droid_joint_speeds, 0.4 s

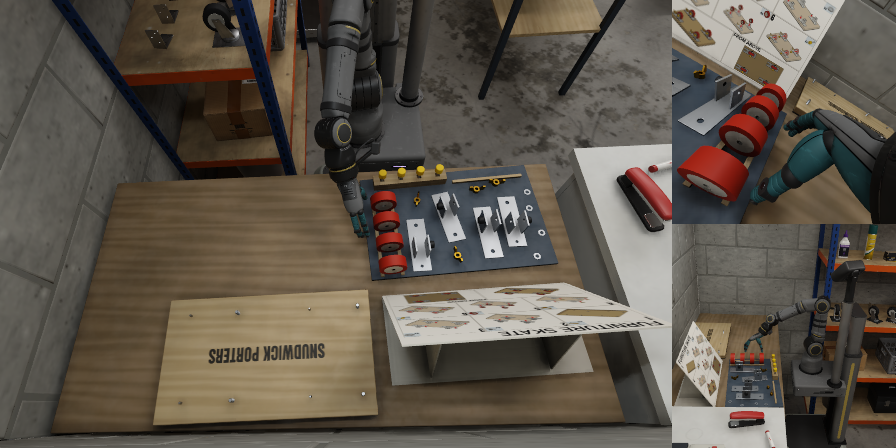R joints -8 -14 -21 134 34 30 -32, 415 -4 64, -1 30 -96, 100 -4 -2, 81, tips 13 -10 103, 18 89 104, 5 89 106. Torso joints 410. Base. Camera 842 -33 890, -44 -4 -90, 1 100 -5

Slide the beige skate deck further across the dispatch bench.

[0.08, 0.07, -0.04, -0.29, -0.12, 0.17, 0.04, 0.14, 0.000, 0.035, 0.002, 0.000, -0.019, 0.002, -0.002, -0.019, -0.001, 0.000, 0.000, 0.000, 0.000]
